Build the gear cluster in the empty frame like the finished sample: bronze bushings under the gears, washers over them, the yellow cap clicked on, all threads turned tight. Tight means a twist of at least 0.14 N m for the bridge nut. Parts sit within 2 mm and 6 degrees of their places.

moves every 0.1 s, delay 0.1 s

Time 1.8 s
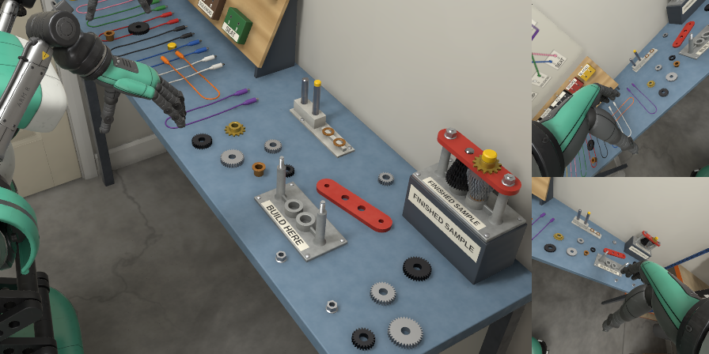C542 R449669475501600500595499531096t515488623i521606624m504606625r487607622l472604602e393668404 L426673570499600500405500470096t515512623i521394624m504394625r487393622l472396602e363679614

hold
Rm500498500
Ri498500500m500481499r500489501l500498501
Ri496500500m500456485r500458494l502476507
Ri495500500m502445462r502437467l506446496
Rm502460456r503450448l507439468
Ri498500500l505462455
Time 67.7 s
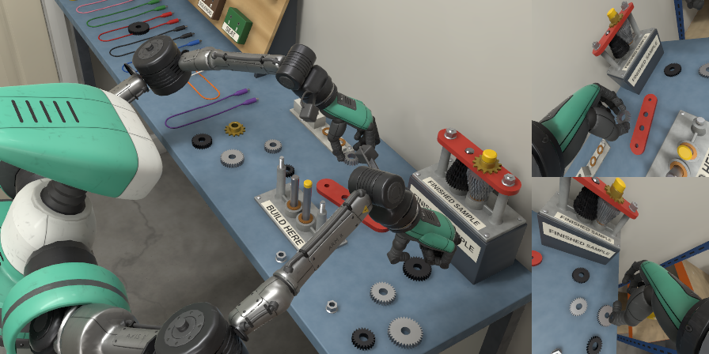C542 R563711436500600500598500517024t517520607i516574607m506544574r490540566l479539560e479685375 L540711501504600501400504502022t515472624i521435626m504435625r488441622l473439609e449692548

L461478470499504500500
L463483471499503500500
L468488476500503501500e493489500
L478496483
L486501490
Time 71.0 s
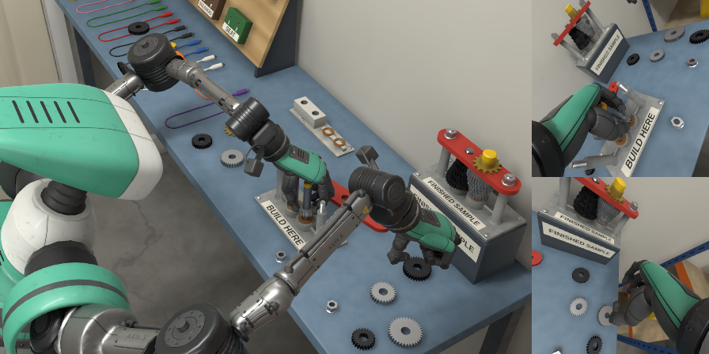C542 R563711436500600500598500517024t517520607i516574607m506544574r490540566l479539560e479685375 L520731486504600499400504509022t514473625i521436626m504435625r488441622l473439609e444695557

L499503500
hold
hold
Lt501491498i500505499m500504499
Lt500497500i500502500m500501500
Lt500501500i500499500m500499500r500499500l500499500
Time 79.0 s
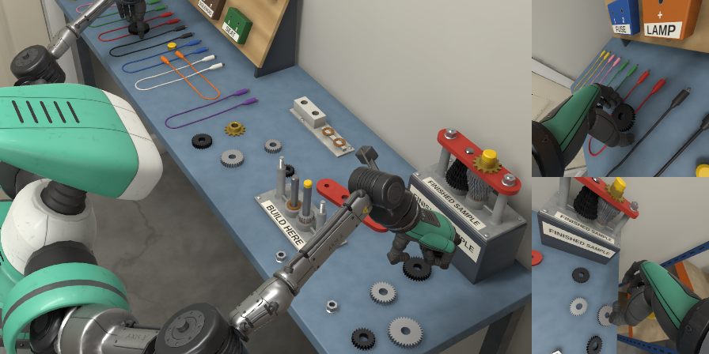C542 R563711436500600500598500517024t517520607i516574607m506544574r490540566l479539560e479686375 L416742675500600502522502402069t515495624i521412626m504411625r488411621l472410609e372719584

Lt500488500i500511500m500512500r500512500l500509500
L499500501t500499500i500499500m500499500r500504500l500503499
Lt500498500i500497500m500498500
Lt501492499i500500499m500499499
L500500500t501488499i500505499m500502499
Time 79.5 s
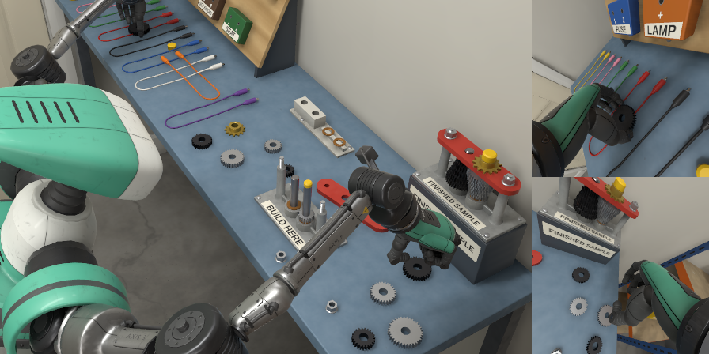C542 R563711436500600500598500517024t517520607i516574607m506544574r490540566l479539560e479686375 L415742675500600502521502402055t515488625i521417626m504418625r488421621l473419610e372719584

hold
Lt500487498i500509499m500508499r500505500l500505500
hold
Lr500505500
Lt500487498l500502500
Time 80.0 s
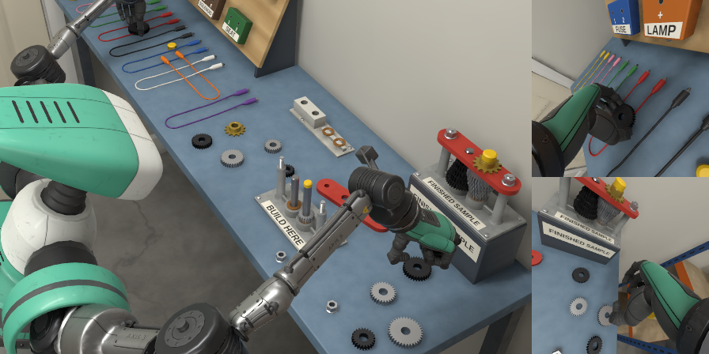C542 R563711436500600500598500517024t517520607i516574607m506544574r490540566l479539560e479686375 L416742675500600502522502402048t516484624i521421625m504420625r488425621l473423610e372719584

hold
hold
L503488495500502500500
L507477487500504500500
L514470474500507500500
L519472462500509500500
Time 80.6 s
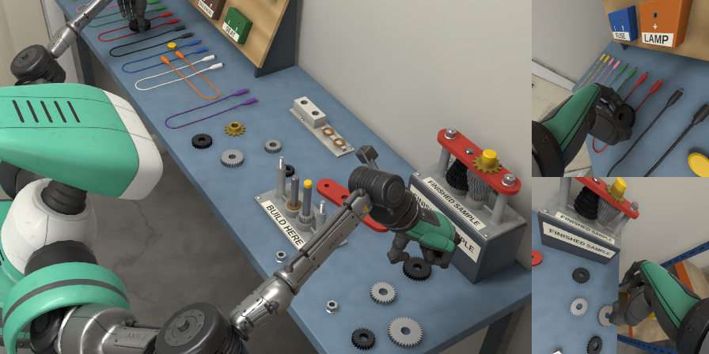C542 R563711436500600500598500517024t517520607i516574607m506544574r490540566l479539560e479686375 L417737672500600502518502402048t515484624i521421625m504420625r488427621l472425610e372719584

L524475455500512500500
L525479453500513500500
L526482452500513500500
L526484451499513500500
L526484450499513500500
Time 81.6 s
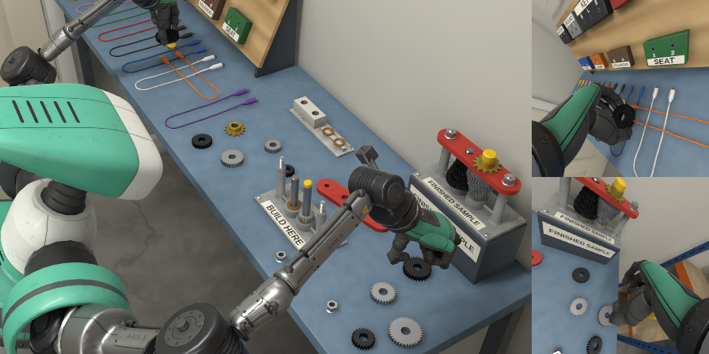C542 R563711436500600500598500517024t517520607i516574607m506544574r490540566l479539560e479686375 L443719625500600503475503403048t515484624i521421625m504420625r488427621l473425610e367719583

L527488450499513500500
L527488450499513500500
L527489450499514500500
L527490450500514500500
L527490450500513500500e524491504
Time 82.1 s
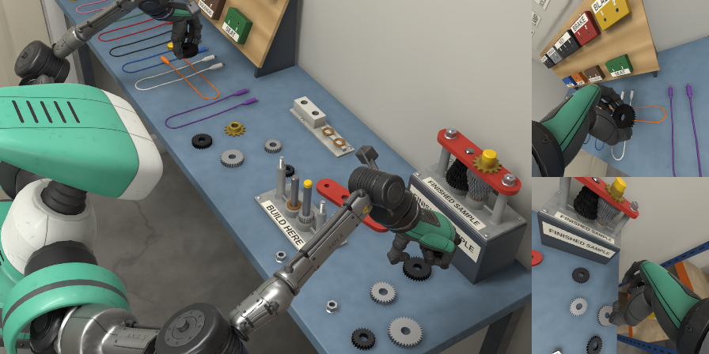C542 R563711436500600500598500517024t517520607i516574607m506544574r490540566l479539560e479686375 L457714600501600503453503412048t515484624i521421625m504420625r488427621l473425610e375716585

Re499499500 L527490450499513500500e525488503
L527490450499514499500
L526490451500514500500
L527490451499513500500
L526490450499513500500
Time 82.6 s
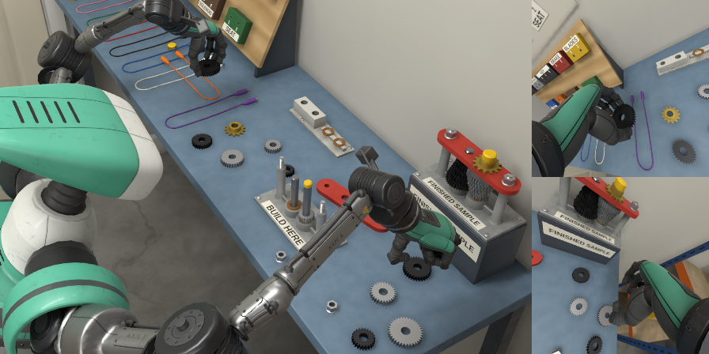C542 R564711436500600500598500517024t517520607i516574607m506544574r490540566l479539560e479685375 L471710575501600503433503425048t515484624i521421625m504420625r488427621l473425610e388711586

L526492450499513500500e533485495
L526492450500514500500e534485493
L527491451500513499500e534485491
L527492450499513499500e536486488
L526492450499513500500e535486486
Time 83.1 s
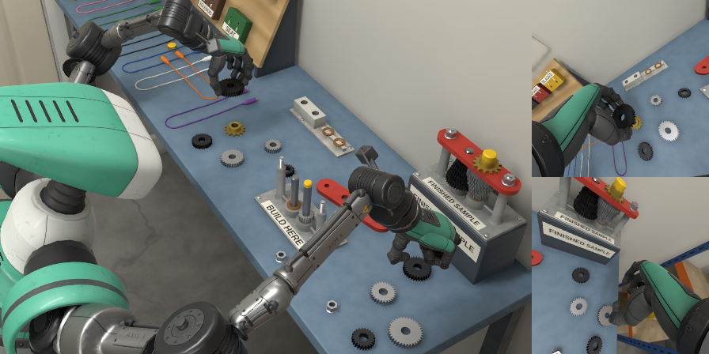C542 R563711436500600500598500517024t517520607i516574607m506544574r490540566l479539560e479685375 L484706550502600502418503443048t515484624i521421625m504420625r488427621l473425610e406703583

L526493450500514500500e536487483
L526492451500514499500e534488482
L526493450500513499500e534488479
L526493450499513499500e533489477
L526495450500513500500e533492475
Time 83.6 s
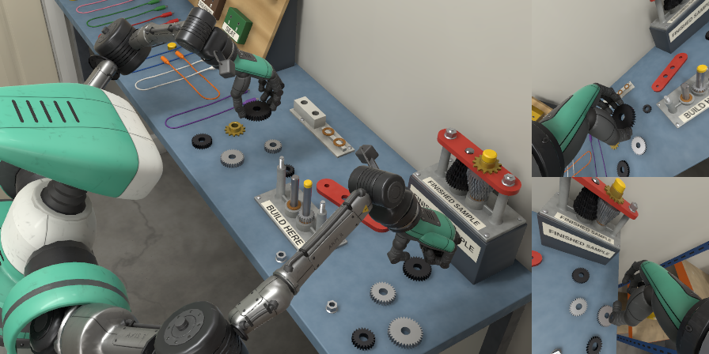C542 R563711436500600500598500517024t517520607i516574607m506544574r490540566l479539560e479685375 L498702525502600501407502463048t515484624i521421625m504420625r488427621l473425610e425696574

L527495451500514500500e531492473
L526496451500513500500e529492471
L523496456499512499500e524493473
L519498462499510499500
L514500474500507499500
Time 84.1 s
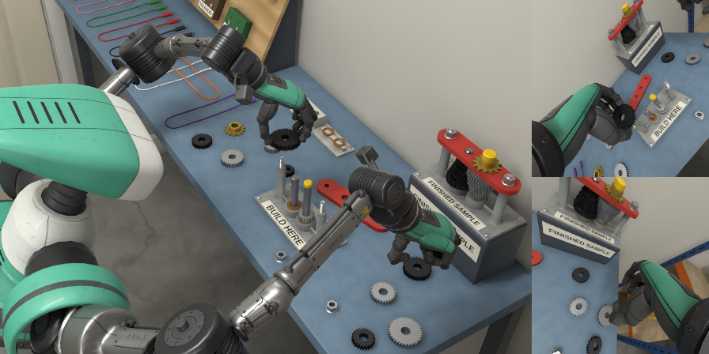C542 R563711436500600500598500517024t517520607i516574607m506544574r490540566l479539560e479685375 L511701501502600500401502485048t515484624i521421625m504420625r488427621l473425610e440692560

L509502483500505499500
L504501493
hold
hold
L499499500
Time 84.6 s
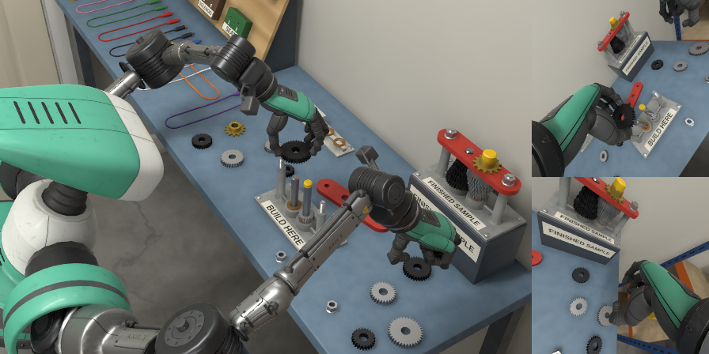C542 R563711436500600500598500517024t517520607i516574607m506544574r490540566l479539560e479686375 L514702495502600500400502491048t515484624i521421625m504420625r488427621l473425610e444692555

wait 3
L500508500
L500518501
L500525501
L500525501
L500522500
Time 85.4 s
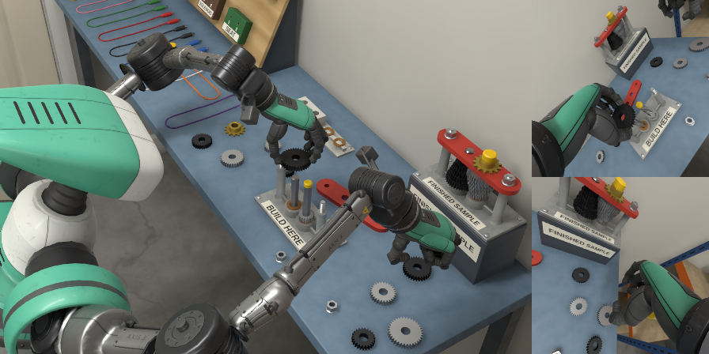C542 R563711436500600500598500517024t517520607i516574607m506544574r490540566l479539560e479686375 L515708495503600500400503491048t515484624i521421625m504420625r488427621l473425610e444695557

L500517500
L499513500e499504503
L499510500e499502502
Le498499502
hold
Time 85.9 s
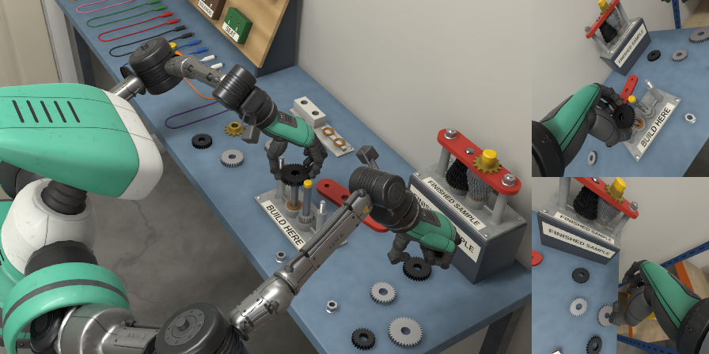C542 R564711436500600500598500518024t517520607i516574607m506544574r490540566l479539560e479685375 L515717495503600500400503491048t515484624i521421625m504420625r488427621l473425610e444699559

hold
hold
hold
L499499500
hold
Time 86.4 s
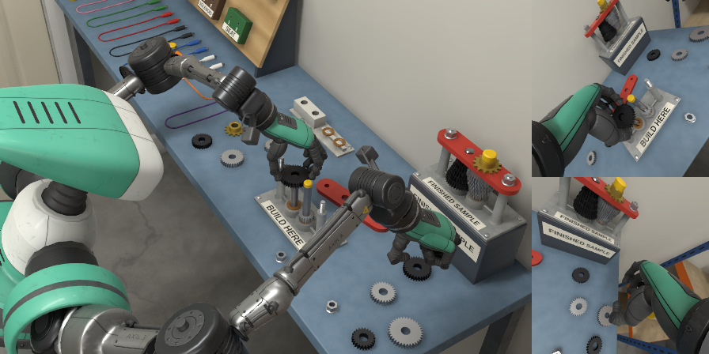C542 R563711436500600500598500517024t517520607i516574607m506544574r490540566l479539560e479685375 L515717495503600500400503491048t515484624i521421625m504420625r488427621l473425610e444699560

L500500501
hold
L499499500
hold
hold
hold
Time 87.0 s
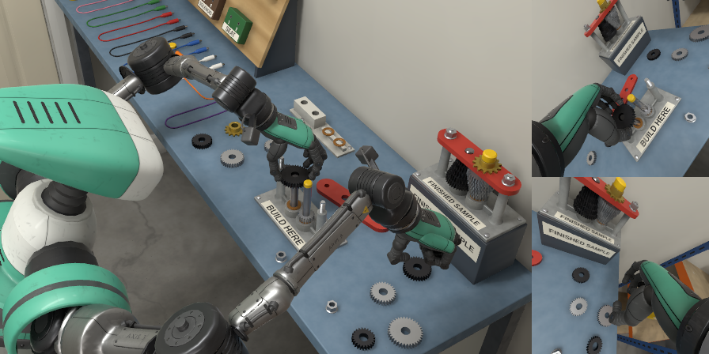C542 R563711436500600500598500517024t517520607i516574607m506544574r490540566l479539560e479685375 L515718495502600500400503491048t515484624i521421625m504420625r488427621l473425610e444699560

L499511499
L499523499
L499532499
L500531500
L499527500
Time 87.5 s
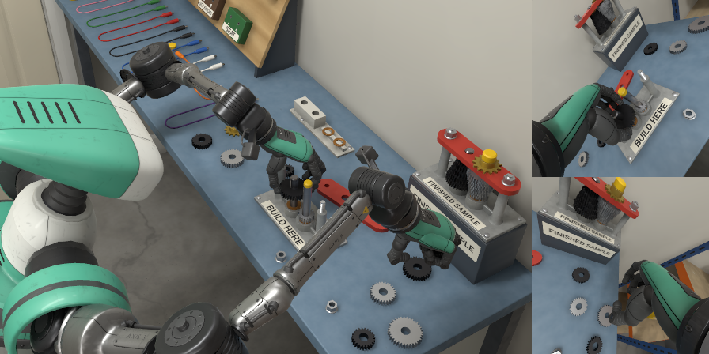C542 R564711436500600500598500517024t517520607i516574607m506544574r490540566l479539560e479685375 L514727495502600500400502491048t515484624i521421625m504420625r488427621l473425610e444703561

L499519500t499487498i499507500m502507499
L499510500
hold
hold
hold
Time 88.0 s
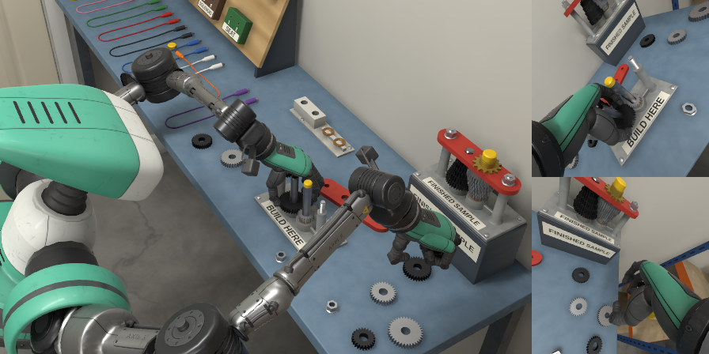C542 R563711436500600500598500517024t517520607i516574607m506544574r490540566l479539560e479685375 L514735495502600500400502491049t514484624i521421626m505420625r488427621l473425610e444707563

hold
Lt501487498m500507499
L500498500
hold
hold
L499498500
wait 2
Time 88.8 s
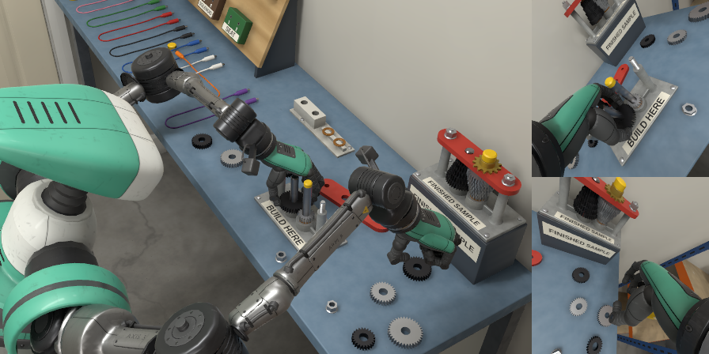C542 R563711436500600500598500517024t517520607i516574607m506544574r490540566l479539560e479685375 L514734495502600500400502491049t515484624i521421626m505420626r488427621l473425610e444707563

Lt501493499i500504499m500504499
Lt500501500i500501500m500501500
Li500499500m500499500r500499500l500499500
Lt500501500i500498500m500498500r500498500l500498500
Lt500502500i500498500m500497500r500497500l500497500
Lt500503500i500497500m500497500r500496500l500496500
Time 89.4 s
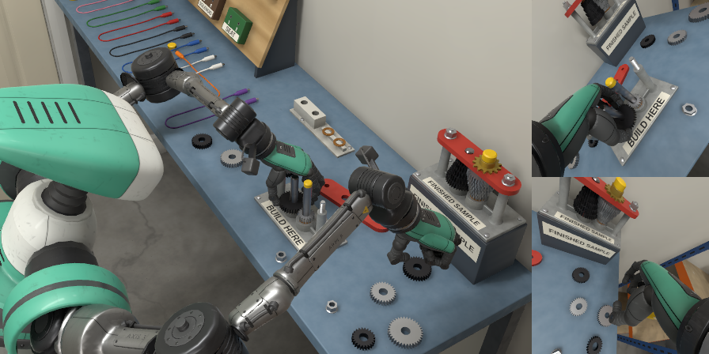C542 R563711436500600500598500517024t517520607i516574607m506544574r490540566l479539560e479685375 L514734495503600500400503491052t515486624i521419626m505418626r488426621l472424610e444707563

Lt500507500i500495500m500495500r500489500l500490500
Lm500497500r500490500l500490500
Lt500504500
Lt500501500r500497500
L500493500
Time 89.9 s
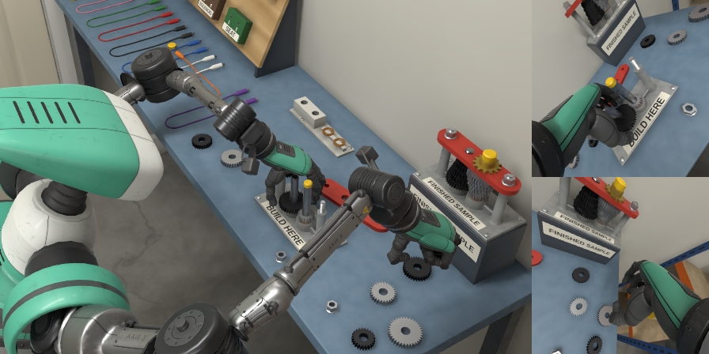C542 R563711436500600500598500517024t517520607i516574607m506544574r490540566l479539560e479685375 L514734495502600500400502491064t515493624i521414625m504414626r488414622l472412610e444707563

L500479500l500499500e499488497
L500463500
L499451499
L498450506
L496455518500502500500
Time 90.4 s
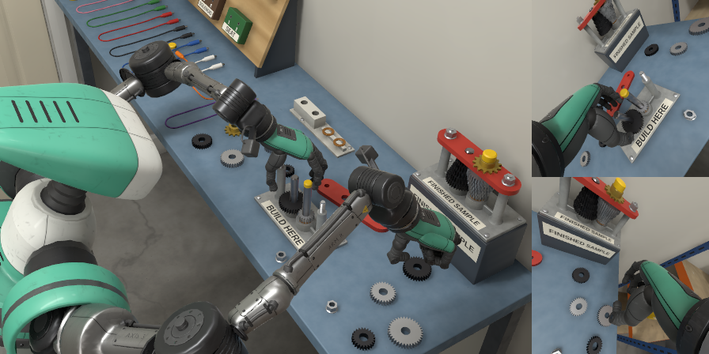C542 R563711436500600500598500517024t517520607i516574607m506544574r490540566l479539560e479685375 L514721495503600500400503491064t515493624i521414625m504414626r488413622l472412610e444701560

L494471533500504500500e483493515
L491490546500506500500
L490506553500506500500
L490516554500507499500
L491521553500506500500
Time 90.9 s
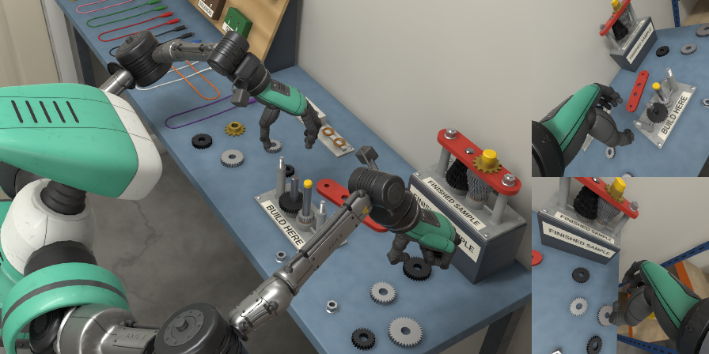C542 R563711436500600500598500517024t517520607i516574607m506544574r490540566l479539560e479685375 L511710512503600500400503498064t515493624i521414625m504414626r488413622l472412610e435700569

L490523551500506500500e462521527
L490526549500506500500
L491529547500506500500
L492531542501505500500
L494532534501504500500
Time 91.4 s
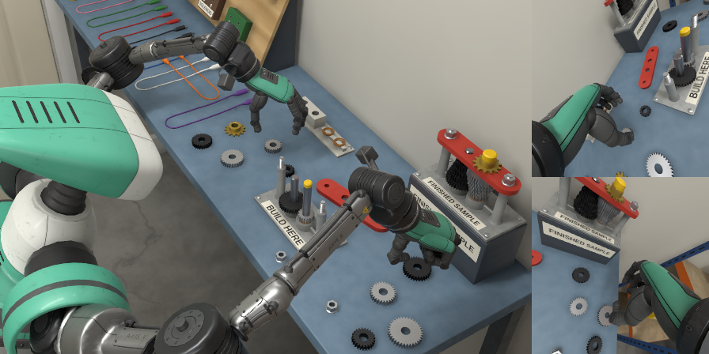C542 R563711436500600500598500517024t517520607i516574607m506544574r490540566l479539560e479685375 L507723537503600499400503509064t515493624i521414625m504414626r488413622l472412610e417712582

L496528523500503500500
L498522512
L499513505
L499506501
hold
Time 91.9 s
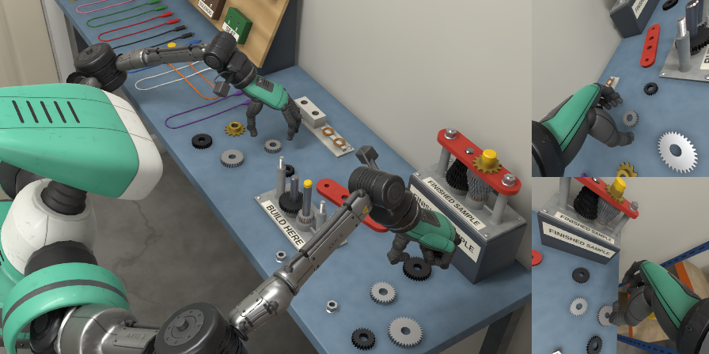C542 R563711436500600500598500517024t517520607i516574607m506544574r490540566l479539560e479685375 L505735548503600499401503514064t515493624i521414625m504414626r488413622l472412610e407718585

hold
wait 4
L501507498t500494500i500505500m500505500r500505500l500502500
L502515496
L502519496i500505500m500505500r500505500l500501499
L500516498i500501500m500501500r500504500l499501499
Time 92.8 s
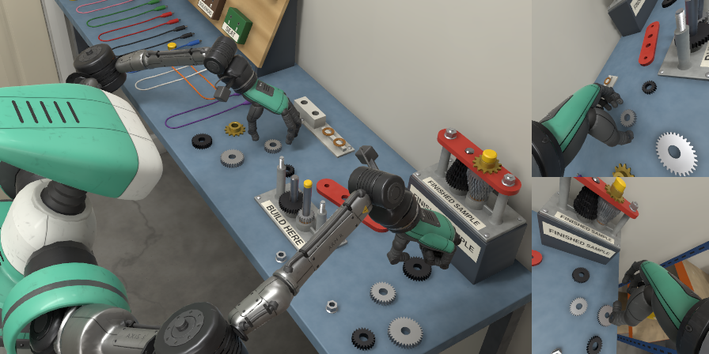C542 R563711436500600500598500517024t517520607i516574607m506544574r490540566l479539560e479685375 L505739547503600499401503514056t515489624i521418625m504417626r488417622l473416611e407719585

Lt500493500i500503500m500502500l499502498
L499503500t500499500i500501500r500501500l499496498
Lt500494500i500504500m500503500l500500498
Lt501500500i500501500m499501500l500500499
hold
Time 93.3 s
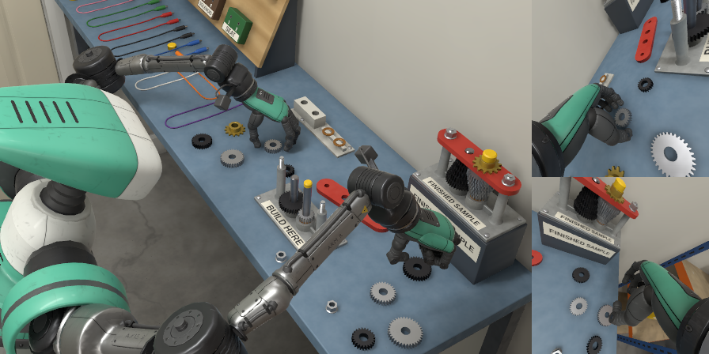C542 R563711436500600500598500517024t517520607i516574607m506544574r490540566l479539560e479685375 L505742547503600499401503514050t515486624i521421625m505421626r488420622l472416609e407720585

L500502501t500495500i500505500m500506500r500506500l500503500
L500500500t500489500i500511500m500511500r500511500l500508500e497497501
L499499500t500488500i500512500m500512500r500512500l500512500
Lt500488500i500506500m500506500r500505500l500510500
Lt501500500m500501500r500506500
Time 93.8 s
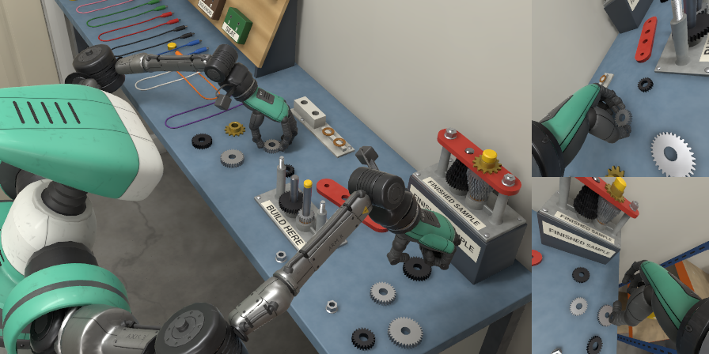C542 R563711436500600500598500517024t517520607i516574607m506544574r490540566l479539560e479686375 L505742547503600499401503514031t515478624i521432626m504432626r488431622l473428609e407719585

Lt501496499i500503499m500501499r500505500l500505500
Lt501492498i500506498m500503498
Lt501490497
Lt500488498i500507499m500505499r500502500l500502500
L500493499t500489498r500502500l500502500
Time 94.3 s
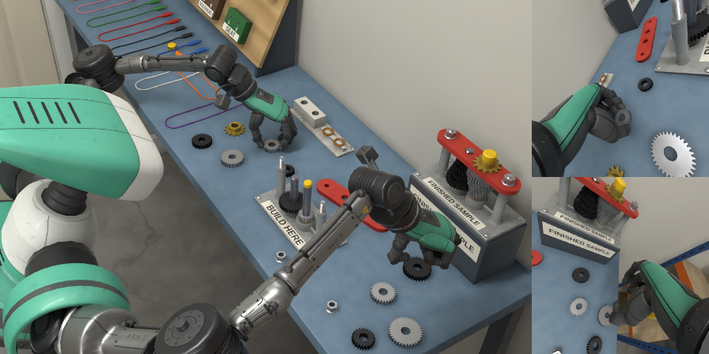C542 R563711436500600500598500517024t517520607i516574607m506544574r490540566l479539560e479685375 L505742547503600499401503514029t515477624i521433625m504432625r488437622l472435609e406719585

L501480496l500502500
L503467489i499507498
L505460480
L507458470500501500500
L508460464
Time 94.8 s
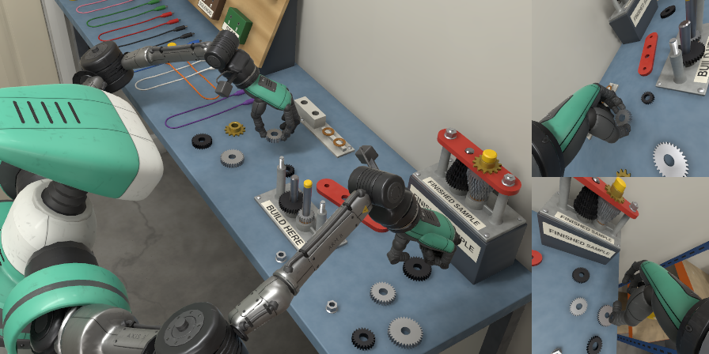C542 R563711436500600500598500517024t517520607i516574607m506544574r490540566l479539560e479685375 L506731543503600499401503514029t515477624i521433626m503432626r488439622l472437609e412716584

L509463460500501500500e532480484
L509466458e532478481
L510468456e531476478
L511471455500501500500
L511473454
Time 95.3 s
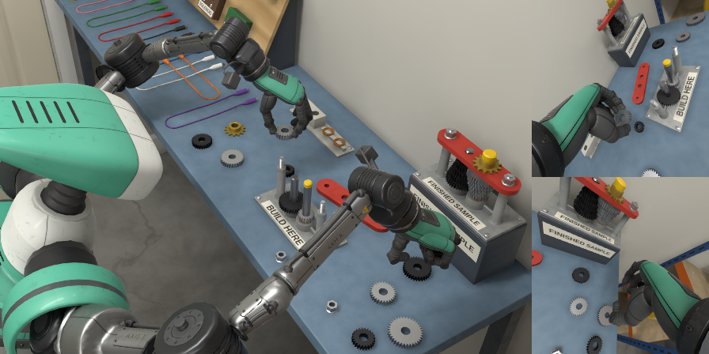C542 R563711436500600500598500517024t517520607i516574607m506544574r490540566l479539560e479685375 L511711521503600499401503515029t515477624i521433625m503433626r488439622l472437609e428706575

L511475453
L511477451500501499500
L511480450
L510487453e521482466
L510494459500501500500e516487471
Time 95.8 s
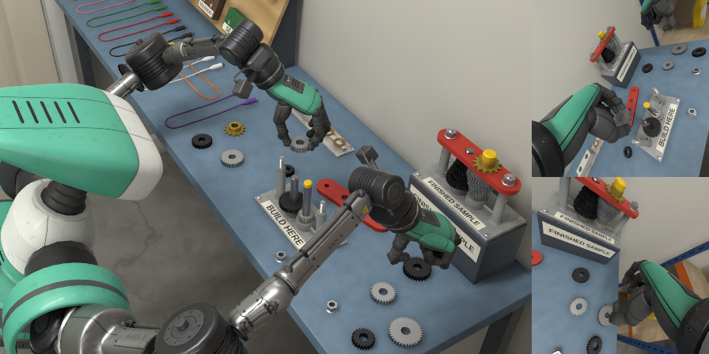C542 R563711436500600500598500517024t517520607i516574607m506544574r490540566l479539560e479685375 L517701499503600499401503516029t515477624i521433625m503433626r488439622l472437609e443696559

L507501469e511494480
L504508482e506500491
L502509493e502503499
L500504498
hold
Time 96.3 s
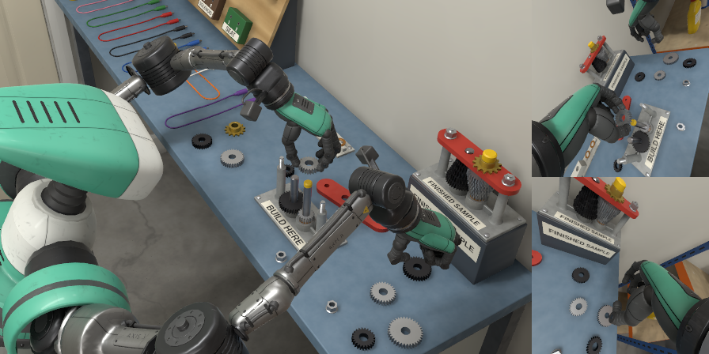C542 R564711436500600500598500517024t517520607i516574607m506544574r490540566l479539560e479685375 L520702485503600500402503517029t515477624i521433625m503433626r488439622l472437609e448693550

hold
hold
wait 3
L500509501
L500517501
L500521501
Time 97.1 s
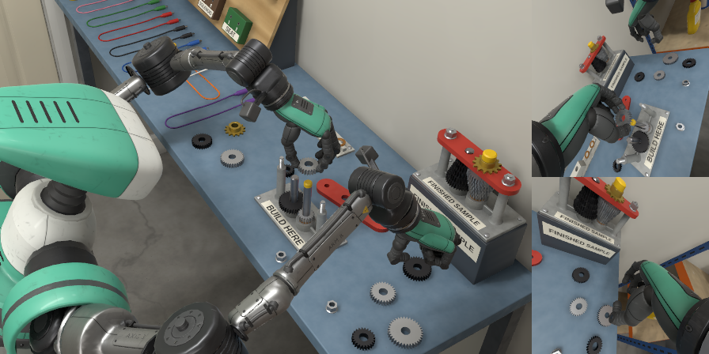C542 R563711436500600500598500517024t517520607i516574607m506544574r490540566l479539560e479685375 L520703485503600499402503517029t515477624i521433625m503433626r488439622l472437609e448693551

L500516501
L500513500
L500510500500499500500
L499506500
hold
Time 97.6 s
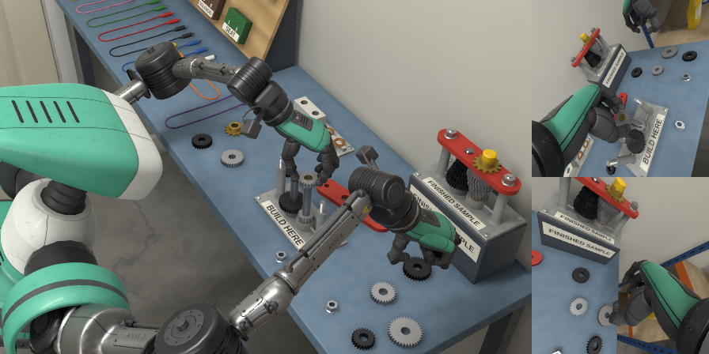C542 R563711436500600500598500517024t517520607i516574607m506544574r490540566l479539560e479685375 L521712486503600499401503517029t515477624i521433625m503433626r488439622l472437609e448698553

hold
L500499500
hold
L500505500
L499514499
L499522500
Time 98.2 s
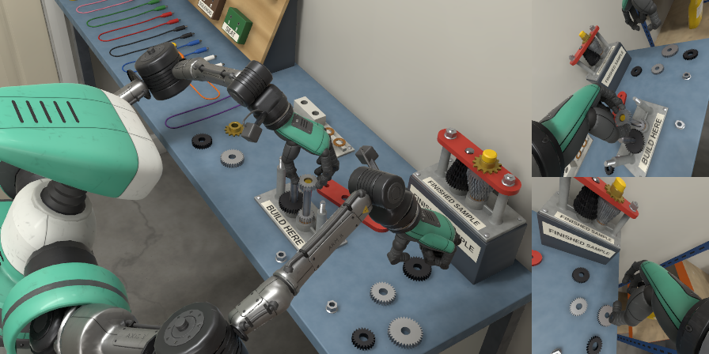C542 R563711436500600500598500517024t517520607i516574607m506544574r490540566l479539560e479685375 L521714486503600499401503516029t515477624i521433625m503433626r488439622l472437609e448698554

L499526500
L500528500e498512508
L500528500e498510507
L500524501
L499518500
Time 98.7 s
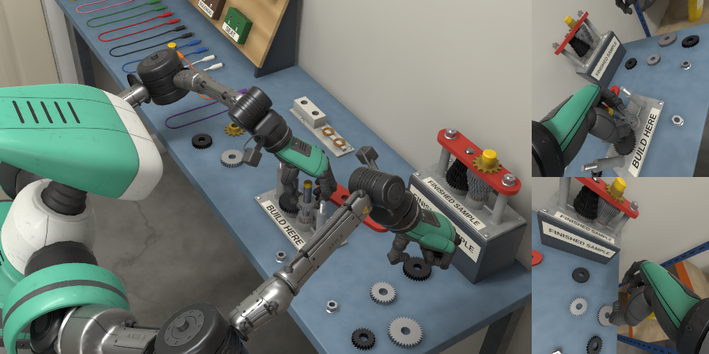C542 R563711436500600500598500517024t517520607i516574607m506544574r490540566l479539560e479685375 L521727486503600499401503516029t515477624i521433625m503433626r488439622l472437609e448704557

L499511500
hold
hold
hold
Ri500501502m500500501
Rt501495508i500508511m499501512r500499505l500499501
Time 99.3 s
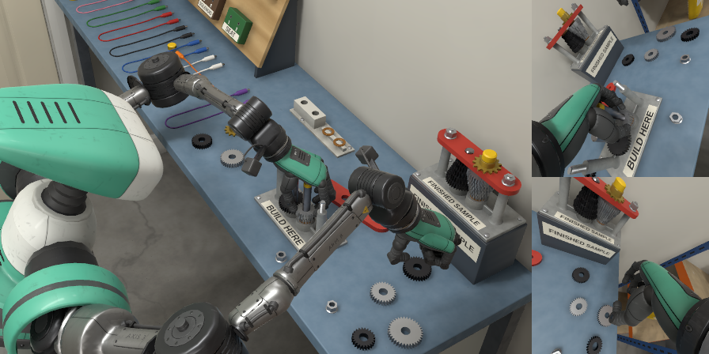C542 R563711436500600500598500517024t517520607i516574607m506544574r490540566l479539560e479685375 L520732486503600499401503516029t515477624i521433625m503433626r488439622l472437609e448707558

Rt501485516i501520517m498512533r499501525l501497513
Rt500474515i503525513m498541546r496527550l499509538
Rt499475508i504518506m499554537r497557549l493542546
Ri504508501m500544516r499558528l491562528
Rt498493499i502505499m500527502r501535506l494551506
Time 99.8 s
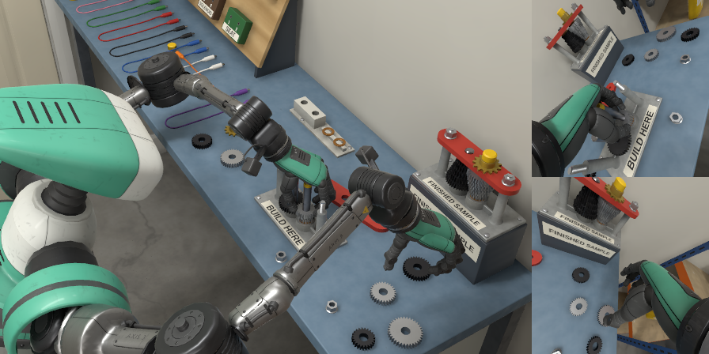C542 R563711436500600500598500517080t517495624i519601625m504579623r487565617l478549599e479685375 L520732486503600499401503516029t515477624i521433625m503433626r488439622l472437609e448707558

Rr501517498l499528494
Rm500506500r500509498
Rl501505497
R500502495500501500500t500505501i500496500m500493500r500495499l500496502 Lt500494499i500503499m501502499
R501506487500504499500t500511501i500490500m500488500r500488500l500492504 Lt500499500i500501500m500501500
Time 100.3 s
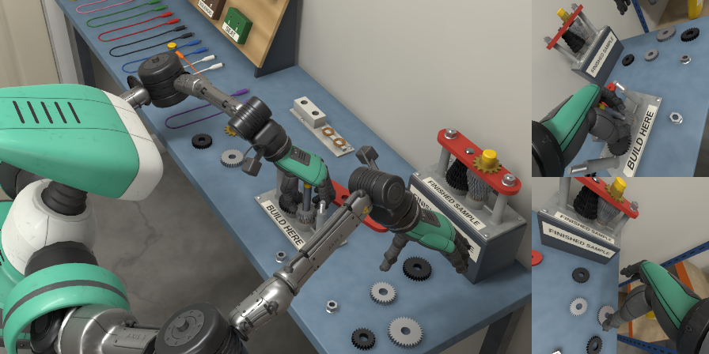C542 R563711436500600500598500517096t515488623i521603625m504606625r488606622l472602604e479685375 L520731486503600499401503516029t515477624i521433625m503433626r488439622l472437609e448707558

R502513480500508499500t500513501i500491500m500488500r500488500l500489505 L500493500t500501500i500499500m500499500r500499500l500499500
R502522476500512499500t500512500i500494499m500488500r500488500l500494502 L500481499t500502500i500498500m500498500r500498500l500498500
R502528477500513499500t500506500i500493499m500495500r500495500l500495502 L500466499t500502500i500498500m500497500r500497500l500497500
R501531481500512499500t500505500i500497500m500495500r500495500 L499454500t500503500i500495500m500495500r500494500l500494500e500477490
R501529487500509499500t500504500i500496500m500496500r500497500 L496450502500501500500t500508500i500490500m500491500r500489500l499485500
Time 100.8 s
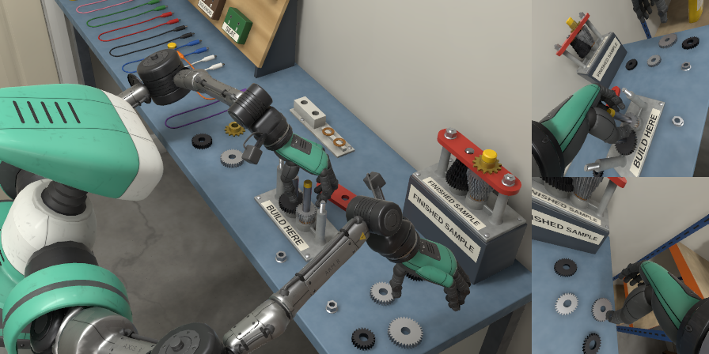C542 R565721425502600500600498501069t515504624i520588626m504589625r488589622l473588610e477688369 L521722486503600499401503516035t514480624i521430626m504429626r488436622l472434609e448704557

R500524493499505499500i501500500m500499500 L490452505500502500500t500510500i500488500m500489500r500484500l499483500
R500516497t500507500i500497500m500499500 L479467512500505500500t501507500l501487500
R499507500t499500500i500501500 L467484521500509500500m500496499r500491500
Rt500504500i500498500m500497500 L458498528500511500500l501498500
Rt500498500i500499500m500499500l500502499 L454505530500512500500e467513538
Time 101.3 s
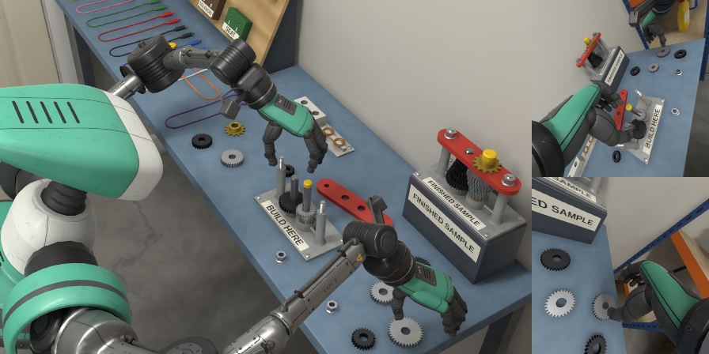C542 R565730423502600500600497494062t515510624i521587626m504587625r488586622l472589609e476691366 L511706492503600499403504525056t515489624i521418626m504418625r488418622l473416609e444697559

Rt500498500 L454509529500512500500
L455512528500512501500
Rl499502499 L456515527501511501500
R500499500l499502500 L456518527501511501500
L457522526500511501500
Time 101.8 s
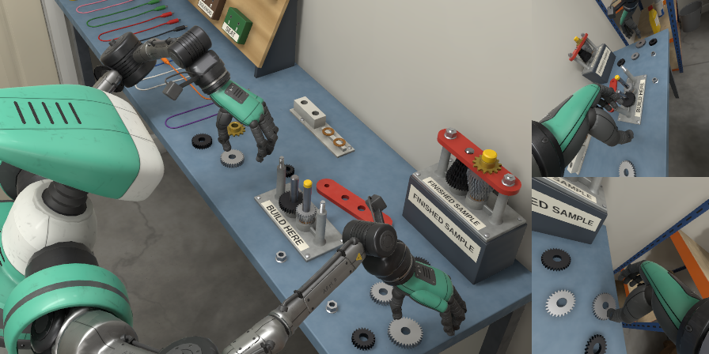C542 R565730423503600500600497494062t515508624i521586626m504586625r488586622l473587610e476691366 L488711506504600499410504544056t515489624i521418626m504418625r488417622l473415609e426706576

L459526526500511501500
L463531523500509501500e444517516
Rl500499500 L470534518500508501500e445513511
Re501502499 L479533512500506501500
L488528507
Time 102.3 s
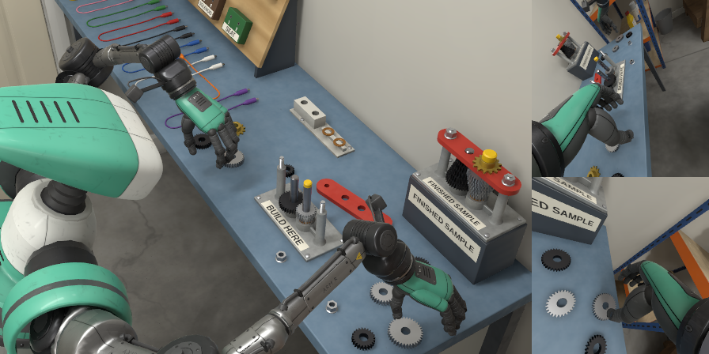C542 R565729423503600500600497494062t515508624i521586626m504586625r488586622l472588609e476691366 L470726517503600498419504558056t515489624i521418626m504418625r488417622l473415609e400715586

L495520503
hold
hold
hold
hold
